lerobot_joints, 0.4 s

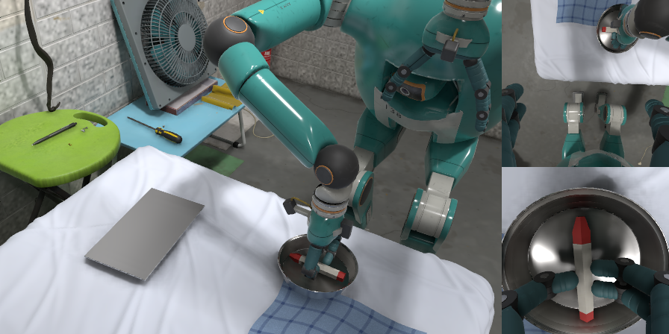R joints 124 45 -97 93 -93 67 77, 545 -42 23, -1 1 -100, -100 0 1, 11, tips 0 -15 129, 12 13 130, -12 13 130. L joints 151 60 -72 114 -62 99 0, 435 62 352, 0 0 -100, 0 -100 0, 126, tips 0 75 145, 12 -74 147, -12 -74 147. Torso joints 149. Camera 1195 126 718, -73 -36 -59, -48 87 6
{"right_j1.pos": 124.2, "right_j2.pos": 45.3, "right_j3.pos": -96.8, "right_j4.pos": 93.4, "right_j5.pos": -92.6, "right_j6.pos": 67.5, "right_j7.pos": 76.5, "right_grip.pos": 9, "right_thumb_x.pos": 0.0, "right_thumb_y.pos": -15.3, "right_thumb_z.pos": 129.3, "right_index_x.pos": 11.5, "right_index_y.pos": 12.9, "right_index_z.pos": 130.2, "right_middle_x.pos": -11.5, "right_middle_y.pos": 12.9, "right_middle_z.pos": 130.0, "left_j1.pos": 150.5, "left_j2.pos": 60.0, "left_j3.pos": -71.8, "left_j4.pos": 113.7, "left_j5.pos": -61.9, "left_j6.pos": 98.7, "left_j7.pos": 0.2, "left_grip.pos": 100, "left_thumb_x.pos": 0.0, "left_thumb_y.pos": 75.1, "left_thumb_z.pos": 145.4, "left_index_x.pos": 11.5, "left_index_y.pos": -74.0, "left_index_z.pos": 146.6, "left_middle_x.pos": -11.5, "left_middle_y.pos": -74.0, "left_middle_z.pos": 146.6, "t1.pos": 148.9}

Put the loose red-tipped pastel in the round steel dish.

{"right_j1.pos": 123.3, "right_j2.pos": 44.9, "right_j3.pos": -97.1, "right_j4.pos": 92.9, "right_j5.pos": -93.4, "right_j6.pos": 66.8, "right_j7.pos": 76.5, "right_grip.pos": 6, "right_thumb_x.pos": 0.0, "right_thumb_y.pos": -12.4, "right_thumb_z.pos": 127.8, "right_index_x.pos": 11.5, "right_index_y.pos": 11.8, "right_index_z.pos": 130.0, "right_middle_x.pos": -11.5, "right_middle_y.pos": 11.9, "right_middle_z.pos": 130.0, "left_j1.pos": 150.5, "left_j2.pos": 60.0, "left_j3.pos": -71.8, "left_j4.pos": 113.7, "left_j5.pos": -61.9, "left_j6.pos": 98.7, "left_j7.pos": 0.2, "left_grip.pos": 100, "left_thumb_x.pos": 0.0, "left_thumb_y.pos": 75.1, "left_thumb_z.pos": 145.4, "left_index_x.pos": 11.5, "left_index_y.pos": -74.0, "left_index_z.pos": 146.6, "left_middle_x.pos": -11.5, "left_middle_y.pos": -74.0, "left_middle_z.pos": 146.6, "t1.pos": 148.9}
